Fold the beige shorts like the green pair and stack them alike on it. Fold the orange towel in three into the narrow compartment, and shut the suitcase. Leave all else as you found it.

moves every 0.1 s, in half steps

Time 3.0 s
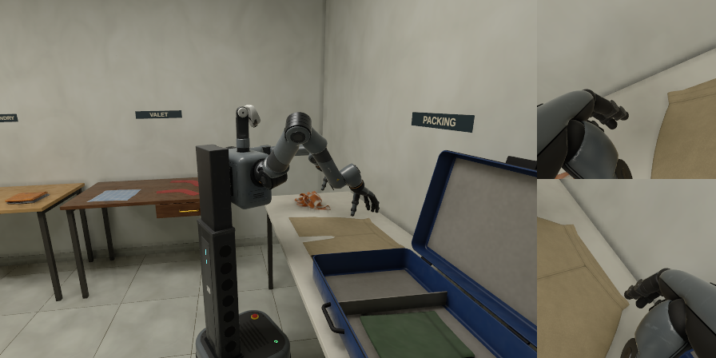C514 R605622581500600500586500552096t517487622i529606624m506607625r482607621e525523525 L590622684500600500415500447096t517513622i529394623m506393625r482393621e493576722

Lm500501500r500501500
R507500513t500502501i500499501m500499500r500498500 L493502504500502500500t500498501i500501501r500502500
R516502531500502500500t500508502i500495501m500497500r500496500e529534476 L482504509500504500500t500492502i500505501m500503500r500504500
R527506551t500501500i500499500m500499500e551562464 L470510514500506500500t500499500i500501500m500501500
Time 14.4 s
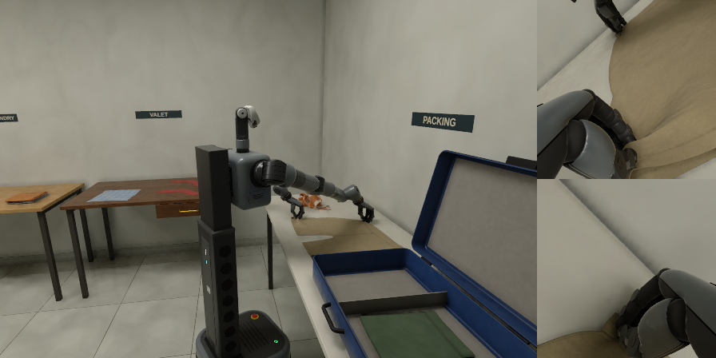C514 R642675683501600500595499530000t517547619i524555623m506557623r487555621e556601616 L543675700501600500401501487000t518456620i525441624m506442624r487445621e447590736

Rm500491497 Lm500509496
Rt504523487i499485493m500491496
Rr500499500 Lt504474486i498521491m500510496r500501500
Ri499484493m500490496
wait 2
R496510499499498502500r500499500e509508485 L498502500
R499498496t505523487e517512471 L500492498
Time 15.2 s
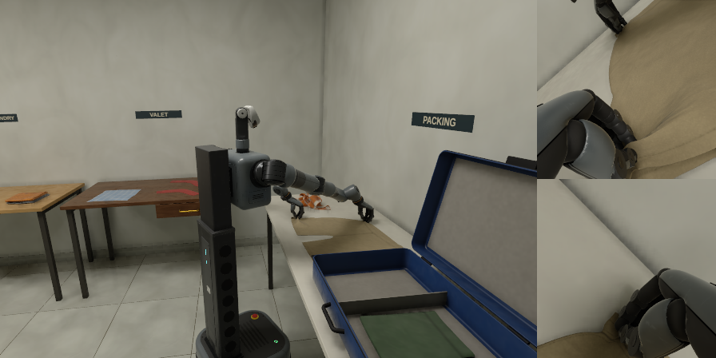C514 R642675683500600500595500530000t516548619i524554623m506557624r487553621e557601615 L543675700501600500401501487000t518456620i525441624m506442624r487447621e446590736

R502486493500500502500e525510461 L501482498
R506476492i499484493 L501472498500500502500r500501500
R503468495m500490495 L501466496
R500466494r500499500 L499464494
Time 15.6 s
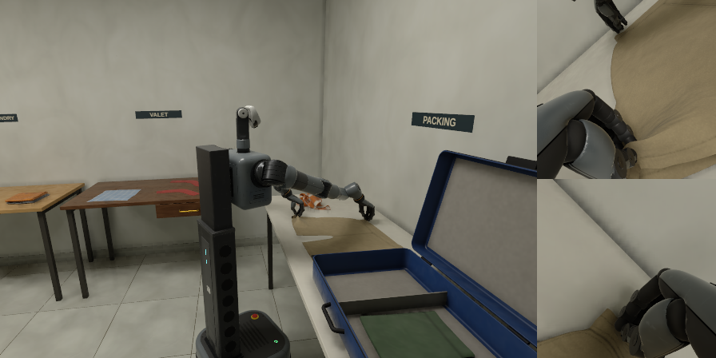C514 R643671682500600500595501530000t515551618i524554623m506554623r487553621e562602607 L543670699500600500401500487000t517456620i525441624m506442624r487447621e446587737

R500470494t506521488i499483492m500492496 L500466494
R501476496 L501470496500500502500
R500482498t501492505i500499501m500497501r500495500 L501478498
Rr500499500
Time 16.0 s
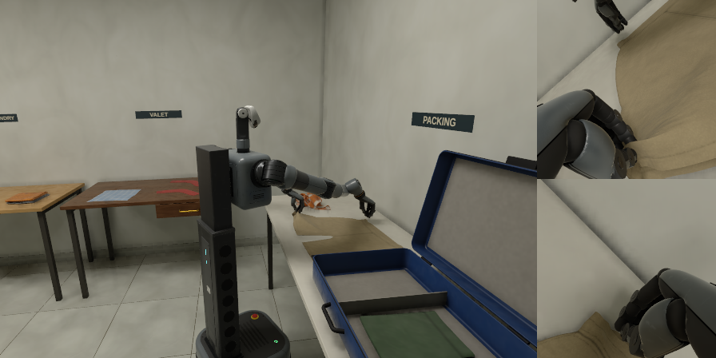C514 R643665681500600500595501530000t515550619i524555624m506555624r487551621e565601602 L543663698499600500401499487000t517456620i525441624m506442624r487448621e446584737

Ri500497501
Rt502501500i500494498m500497498
L500500500
R498500500t501501500i500496498m500498499r500501500
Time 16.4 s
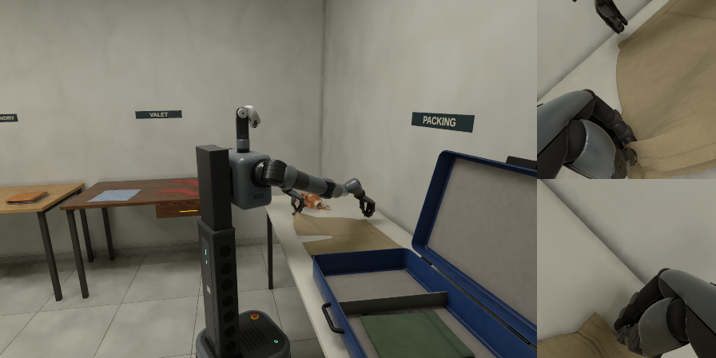C514 R643665681499600500595501530000t516546622i524555625m506553625r487551621e565601602 L543663698499600500401499487000t517456620i525441624m506442624r487448621e446584737

R497498503500502500500t501496501i500500499m500501500r500504500 L502498500
R495500503500504500500t500489502i500503500m500505500r499507500
R493500504500506500500t500486501i501507500m500508500r499508499 L504500501
R491502504500506502500t500490501i500504500m500505500r500505500
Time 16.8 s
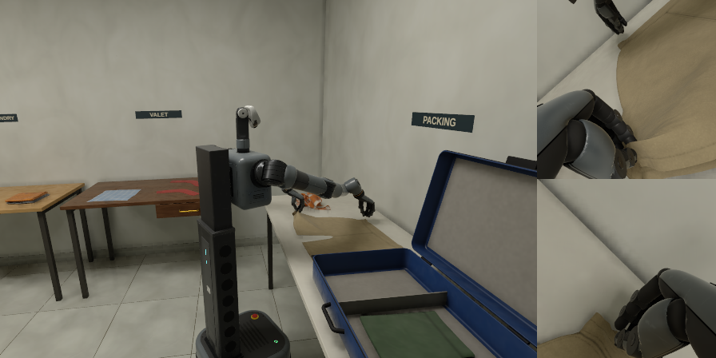C514 R642665682499600500596501528003t516538623i524558625m506557625r487557621e565601603 L544663699499600500401499487000t517456620i525441624m506442624r487448621e446584737

R489502507500506502500t500491500i501507500m500507500r499507500 L504500499500500498500
R491502506499506502500t500496501i500503500m500503500r500505500 L506500500
R491504504498506500500t500494500i501506500m500506500r499507500
R493504504500506500500i500503500 L504500501
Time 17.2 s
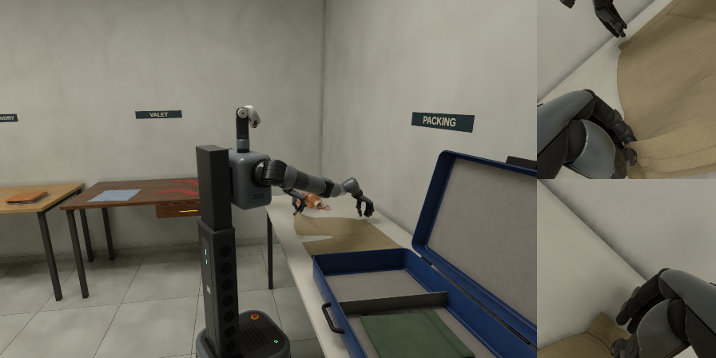C514 R640666683498600499597502523017t516530624i525564625m506563625r486564621e564601605 L545663699500600500401500487000t517456620i525441624m506442624r487448621e447584737

R493506504t501494500i501506500m500506500r499506500 L504500501m500510496
R493504504500504500500t501497500i500503500m500503500r500503500 L506498500
R492506502t500494500i501506500m500506500r499506500
R494506501t500496500i500503500m500504500r500504500 L504500501t504473486m500510495
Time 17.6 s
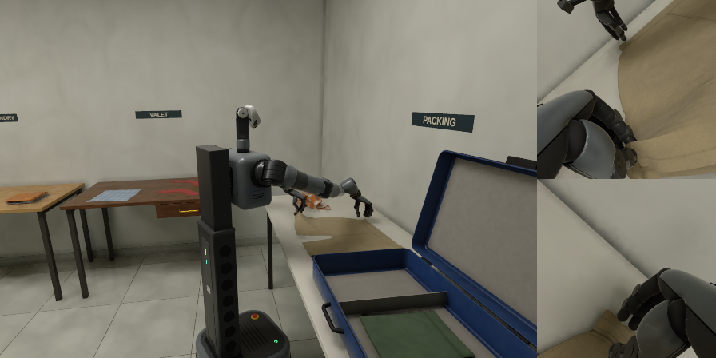C514 R639667684498600500598502521028t517525623i526569625m506569625r485569621e563601606 L546663699500600500401500487000t517456621i525441624m506443624r487448621e448584737

R494506501t500493500i501506500m500506500r499506500 L504500501
R494506501500502502500t500496500i500503500m500503500r500503500 L506500499
R494508501t500494500i501506500m500506500r500506500 L506500500t504473485i498522490m500511495
R496510501500500500500t500497500i500503500m500503500r500503500 L504500501r500501500
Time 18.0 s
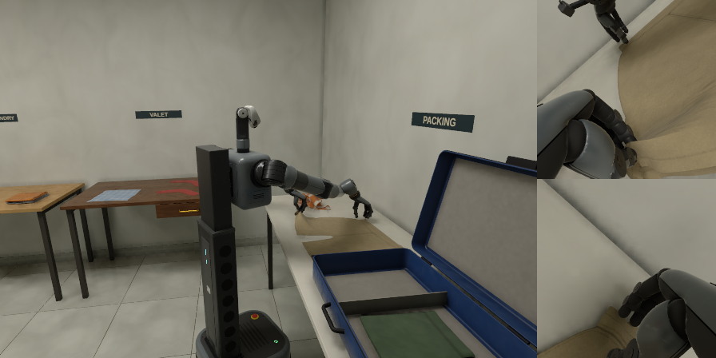C514 R637668684497600500598503520039t517519623i526575625m506575625r485575621e562602606 L547663699500600500401500487000t517455621i525441625m506442624r487448621e449585737

R497514503t500494500i501506500m500506500r499506500 L504500501
R497514503t500496500i500503500m500503500r500503500 L504500501
R496514501t500494500i501506500m500506500r499506500 L504500501
R496512499
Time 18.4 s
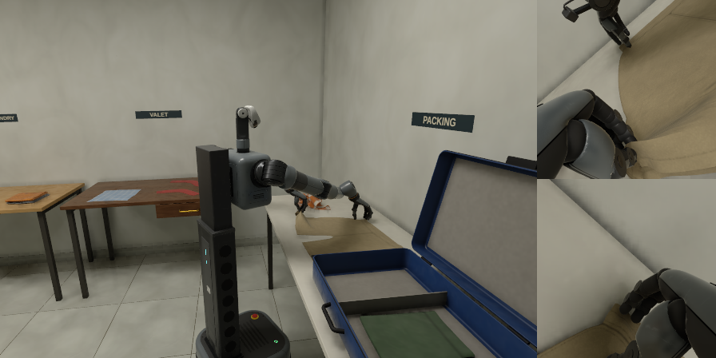C514 R637671684497600500598503520051t517513623i527580625m506581625r484581621e561603608 L548663699500600500401500487000t517455621i525441625m506442624r487449621e449585737

R498510500 L502498500
R498508500 L502498500
Rt500499500
hold
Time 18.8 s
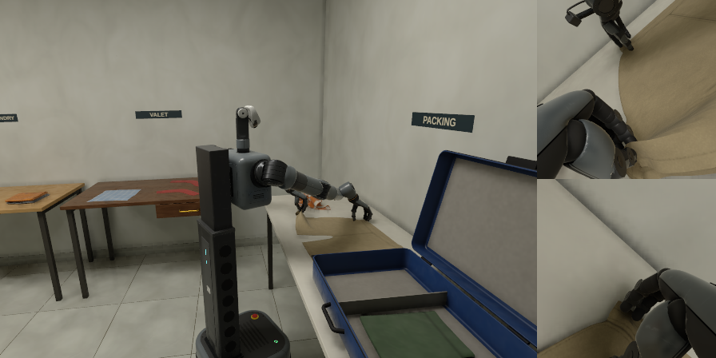C514 R636673684497600500598503520057t517510623i527583625m506584625r484584621e560604608 L549663699500600500401500487000t517455621i525441625m506442624r487449621e450585737

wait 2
L500500500
R500504500
R500506500
R500506500
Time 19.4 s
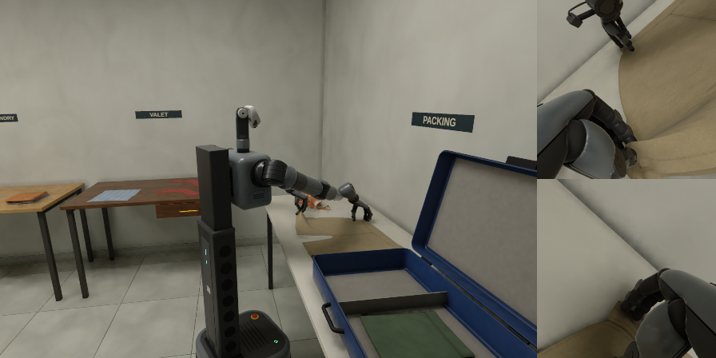C514 R636674685497600500598503520057t517510623i527583625m506584625r484584621e560604609 L549663699500600500401500487000t517455621i525441625m506442624r487449621e450585737

R500506500
R500506500
R498506500
R500506498
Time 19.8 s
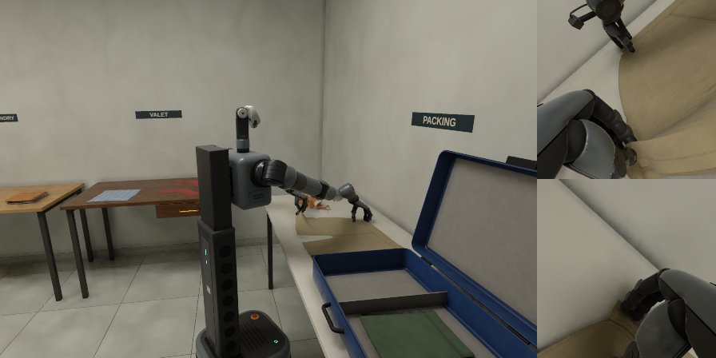C514 R636675685498600500598502520057t517510623i527583625m506584625r484584621e559604610 L548663699500600500401500487000t517455621i525441625m506442624r487449621e450585737

R500506498
R500508498
hold
Rm500501500
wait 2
Rt500504500i500498500m500499500r500495500
R498506499t501510500i500495500m500498500r501494500
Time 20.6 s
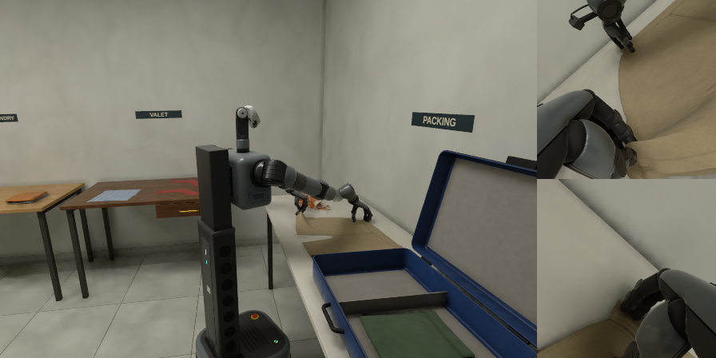C514 R636675685498600500598502520056t517510623i527583625m506583624r484583621e559604610 L548663699500600500401500487000t517455621i525441625m506442624r487449621e450585737

R496508499t501519498i499490499m500495499
R495508497t502527495i499484498m500491499r500496500
Rt502527493i499482497m500489499r500495500
R495506497t501515496i499487498m500490499r501493500
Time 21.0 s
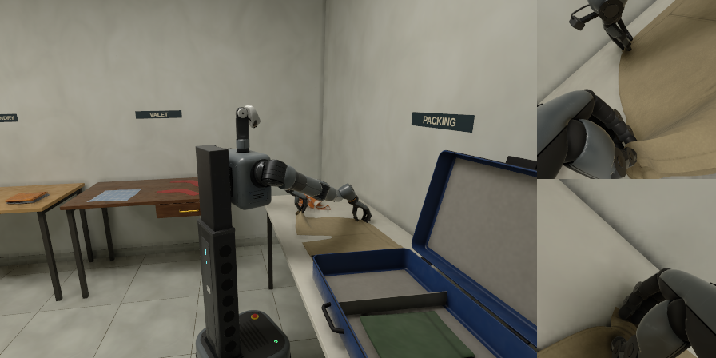C514 R636675684498600500598502520019t518536620i526569623m506575623r485576621e559605609 L548663699500600500401500487000t517455621i525441625m506442624r487449621e450585737

R493506498t500504499i500494500m500495500
Rt499490503i500503501m500500501r500499500
R495506497t498482505i501508502m500503502
R495506497t499481505i501509502r500502500
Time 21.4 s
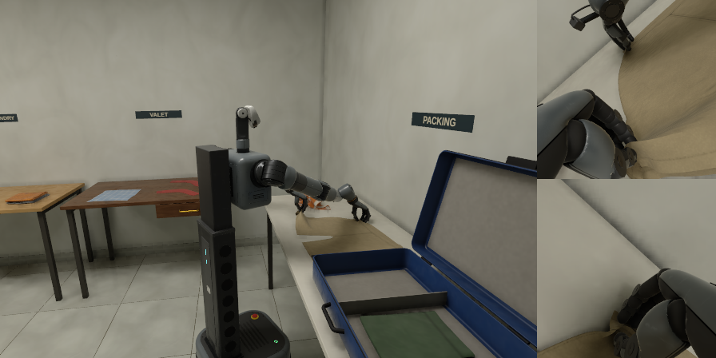C514 R635675684498600500598502520019t518533621i525566623m506571623r485572621e560605608 L548663699500600500401500487000t517455621i525441625m506442624r487449621e450585737

R495506497t499489503i501506502m500500502r500499500
Ri500504501m500499501
R498510499t500502500i500502501m500500501r500496500
R495510497t500508499i500499500m500499500r500494500
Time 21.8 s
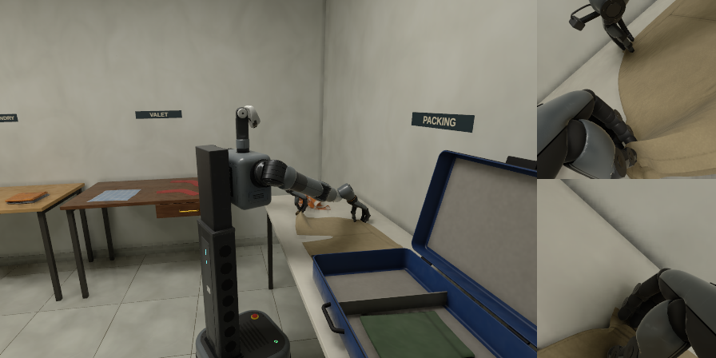C514 R635675684498600500598502520032t517523624i526571624m506572625r485571621e560605607 L548663699500600500401500487000t517455621i525441625m506442624r487449621e450585737

R493508498t501515497i500494499m500497499
Rt502523493i499489497m500494498
R495508497t503529488i499483495m500491497
Rt503525489i499484495m500491498r500498500
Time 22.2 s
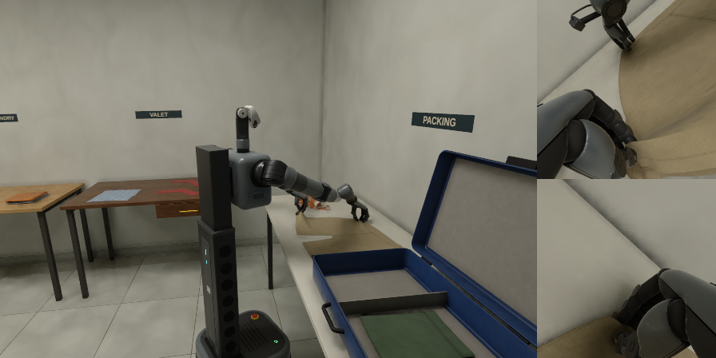C514 R634675684498600500598502520006t518543619i525563622m506567623r486566621e561606605 L549663699500600500401500487000t517455621i525441625m506442624r487449621e450585737

R495506497t503519491i499486496m500492498r500498500
R495506497t503517492r500497500
R495508497t503519491i499485495m500493498r500497500
R496508499i499484495r500496500
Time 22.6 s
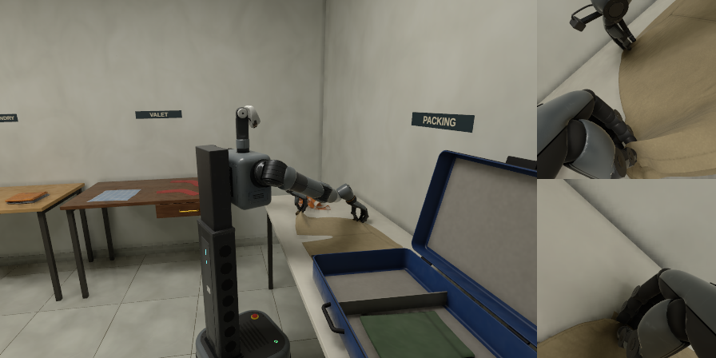C514 R633675684498600500598502520001t517545619i525562623m506564622r486564621e561606604 L548663699500600500401500487000t517455621i525441625m506442624r487449621e450585737

R496508499t504520490i499483494m500492498
R495508497t504521490i499482494r500497500
R493508498t504521489m500492498
Rt504522488i498481493m500491497r500497500
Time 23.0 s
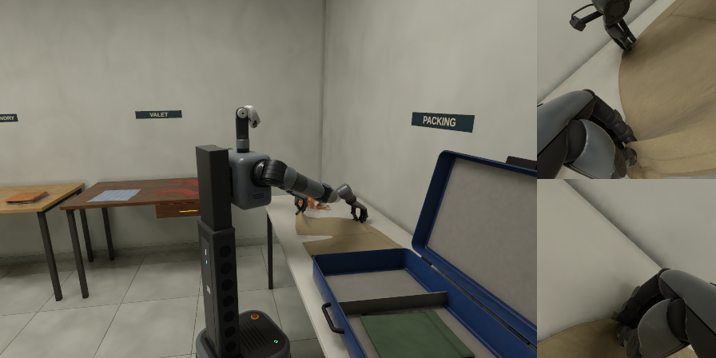C514 R632675684498600500598502520001t517546619i525563624m506563623r486561621e562607603 L548663699500600500401500487000t517455621i525441625m506442624r487449621e450585737

R495508497
R495508497i498480493
hold
Rt504523488m500491497
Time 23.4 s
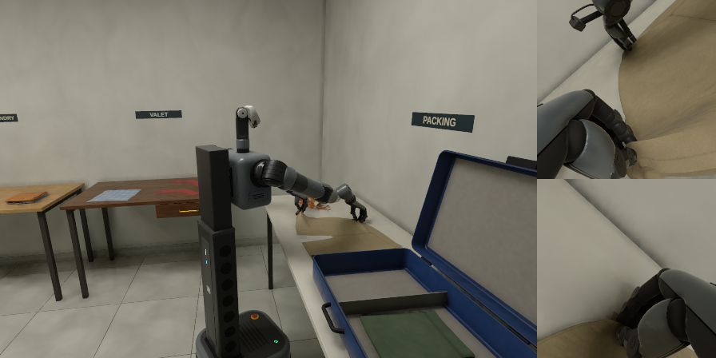C514 R632675684498600500598502520000t517545620i525562624m506562624r486559621e562607603 L548663699500600500401500487000t517455621i525441625m506442624r487449621e450585737

Rr500498500
Rt504524487i498480492
Ri498479492m500490496r500498500
hold
Rr500498499
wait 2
Rt504525486
R498506499 L502496500
R497498497500500502500 L503484495
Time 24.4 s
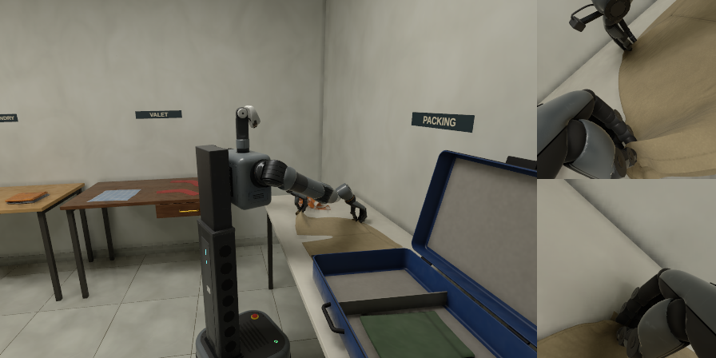C514 R632675684498600500598502520000t517545620i525562625m506562624r486558621e562607603 L549662699500600500401500487000t517455621i525441625m506442624r487449621e450585737

R499486496 L502470491500502498500
R503474495502500501500m500490496r500499500 L502458485498504499500
R504466493 L501450479498504500500
R504462491504500501500 L502446475498504500500
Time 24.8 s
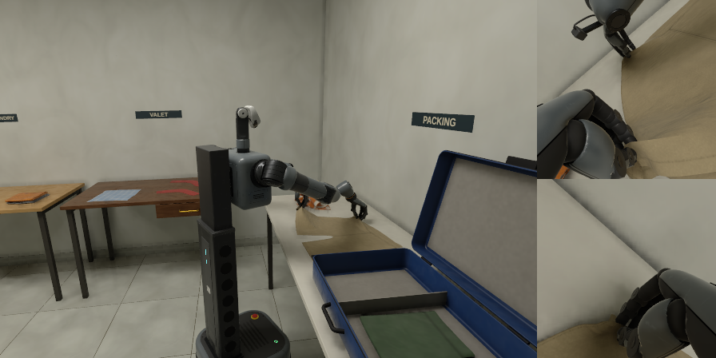C514 R632669683497600501598502520000t517545620i525561625m506562624r487557621e564606599 L549653695500600499401500489000t517455621i525441625m506442624r487449621e449582738

R504460491504500501500i498479491r500499500 L503446472498504500500
R503462489504500501500 L505448470496504501500
R503462489 L504450468496504501500
R505464486502500501500 L504450466496504499500
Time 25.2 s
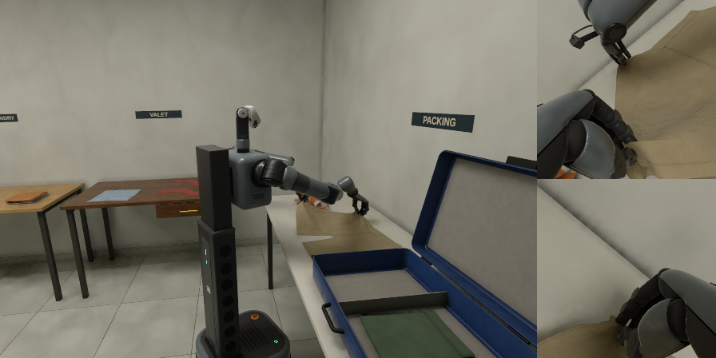C514 R633661680497600504598502520000t517545620i525561625m506562624r487557621e567604593 L550641688500600496400500492000t517455621i525441625m506442624r487449621e451578738

R504464484504500501500 L505452462498504499500
R505466480504500501500 L506454459498504500500
R506466476e514486467 L507456455498504500500
R508468473502500501500 L509458452496504501500
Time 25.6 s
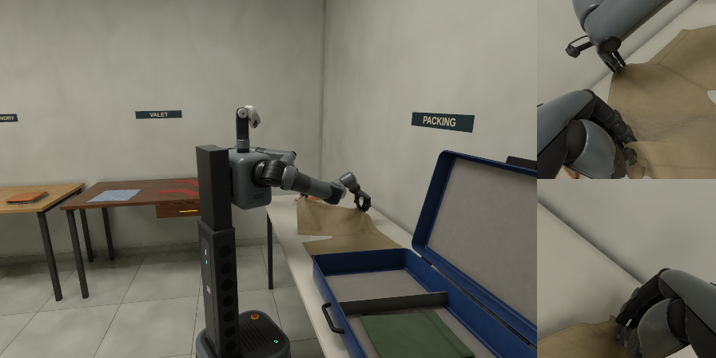C514 R634654676496600507598502520000t517545620i525561625m506562624r487557621e570602587 L551632679500600495400500495000t517455621i525441625m506442624r487449621e456576737

R506470476504498501500 L506462451496504501500
R506472474 L506464451498504499500
R506474474502500501500 L506466449498504499500
R507474471504502501500 L506468449498504500500
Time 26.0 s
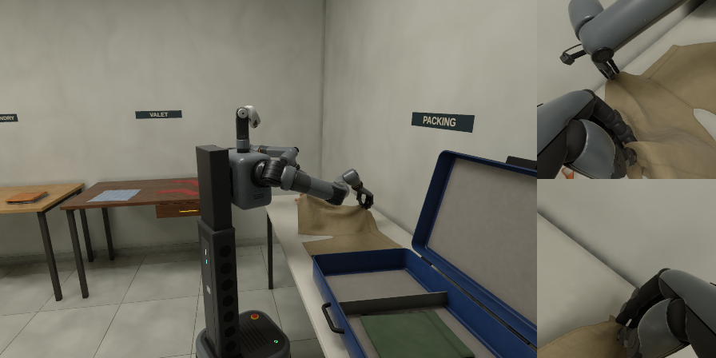C514 R635648670496599509598502521000t517545620i525561625m506562624r487557621e572601579 L552624668500600493400500498000t517455621i525441625m506442624r487449621e463576736

R507474469504500501500 L507468447496504501500
R506476467 L508470444496504499500
R506478467502500501500 L508474442498504499500
R507480469 L508476442498504500500
